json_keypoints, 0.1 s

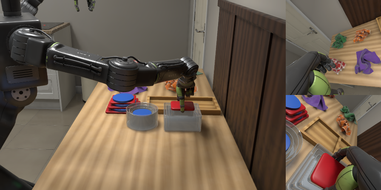R 609 -260 96, 5 -1 -100, 50 86 1, 78, tips 14 0 125, 24 94 126, 6 93 125, -10 43 56, -22 42 51. L 398 371 446, 0 0 -100, -100 0 0, 55, tips 15 -12 124, 21 -82 126, 4 -82 125, -12 -83 122, -27 -84 109. Base. Camera -47 -1216 591, 41 83 -37, 90 -44 0
{"right": {"points": [603.2, -258.3, 215.4, 584.8, -302.2, 94.8, 634.0, -217.5, 96.2], "thumb": [14.3, 0.5, 125.1], "index": [23.5, 93.6, 125.7], "middle": [6.5, 93.4, 125.5], "ring": [-10.0, 43.2, 56.0], "little": [-22.0, 41.9, 50.8]}, "left": {"points": [398.2, 371.1, 565.6, 360.5, 371.0, 445.7, 435.4, 371.0, 445.5], "thumb": [15.0, -11.8, 124.1], "index": [20.9, -81.9, 125.7], "middle": [4.1, -81.7, 125.4], "ring": [-12.4, -82.7, 121.6], "little": [-27.4, -84.4, 109.2]}, "base": [0.0, 0.0, 0.000]}

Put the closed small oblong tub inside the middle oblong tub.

{"right": {"points": [603.5, -257.6, 203.1, 589.1, -294.8, 82.6, 630.5, -223.5, 83.9], "thumb": [15.3, 10.5, 126.0], "index": [23.4, 89.9, 126.0], "middle": [6.4, 86.7, 125.4], "ring": [-10.1, 43.5, 55.9], "little": [-21.6, 41.9, 50.7]}, "left": {"points": [398.6, 371.2, 565.4, 360.9, 371.1, 445.5, 435.8, 371.1, 445.4], "thumb": [15.1, -11.6, 124.2], "index": [20.9, -82.1, 125.7], "middle": [4.1, -81.5, 125.4], "ring": [-12.4, -82.5, 121.6], "little": [-28.0, -85.0, 109.4]}, "base": [0.0, 0.1, 0.000]}
